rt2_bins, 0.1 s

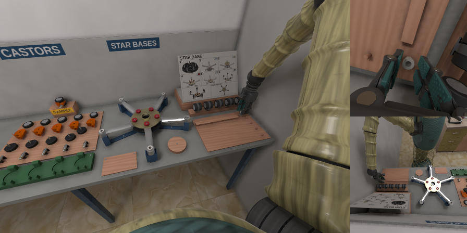R 604 -727 46, 0 0 -100, 99 -17 0, 32. Base. Head -24 42. Camera 128 -36 624, 68 -30 -66, -40 -91 0

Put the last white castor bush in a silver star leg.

0 128 128 127 128 128 128 181 128 128 128 128 128
